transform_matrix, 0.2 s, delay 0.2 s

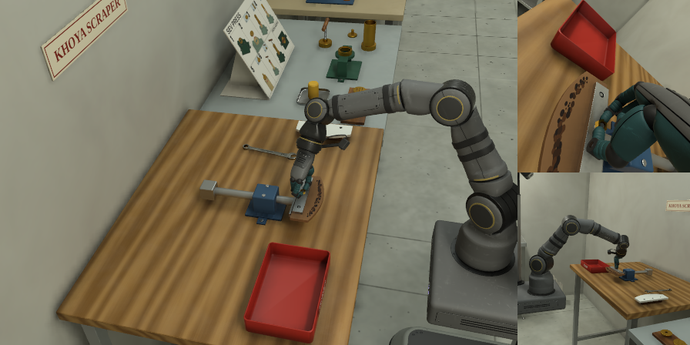R 516 -3 72, 1 -1 -100, 35 94 -1, 3, tips 15 27 90, 15 48 91, 6 38 53. Base. Camera 272 1031 1023, 25 -73 -63, -96 -28 -6
matrix: -0.938 0.345 0.006 0.516 0.345 0.938 -0.010 -0.003 -0.009 -0.007 -1.000 0.072; gripper: 0.003; thumb: 0.015 0.027 0.090; index: 0.015 0.048 0.091; middle: 0.006 0.038 0.053
base: 0.000 0.000 0.000

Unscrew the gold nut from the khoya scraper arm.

matrix: -0.918 -0.397 -0.001 0.515 -0.397 0.918 0.000 -0.002 0.001 0.001 -1.000 0.073; gripper: 0.000; thumb: 0.015 0.033 0.088; index: 0.016 0.042 0.088; middle: 0.006 0.037 0.053
